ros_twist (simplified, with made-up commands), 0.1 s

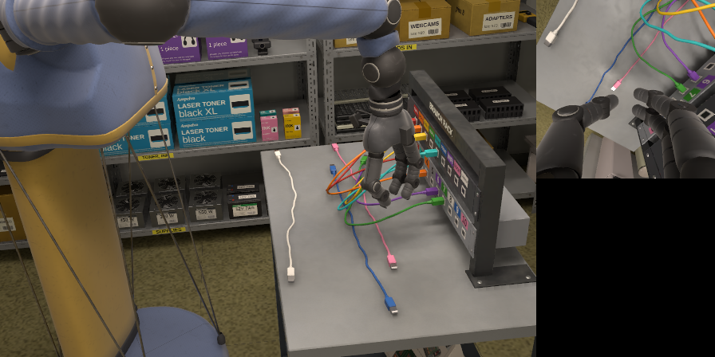R 804 -259 159, 8 4 -100, 56 82 8, 23, tips 0 -23 176, 15 22 178, -15 22 178. Base. Camera 882 -1336 802, -25 83 -49, 96 25 -7

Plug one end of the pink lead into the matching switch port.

twist: {linear: {x: -0.008, y: -0.030, z: -0.183}, angular: {x: -0.03, y: 0.12, z: -1.05}}
gripper: {position: 0.023}
thumb: {thumb_x: 0.000, thumb_y: 0.000, thumb_z: 0.000}
index: {index_x: 0.000, index_y: 0.000, index_z: 0.000}
middle: {middle_x: 0.000, middle_y: 0.000, middle_z: 0.000}
cmd_vel: {linear: {x: 0.000, y: 0.000}, angular: {z: 0.00}}
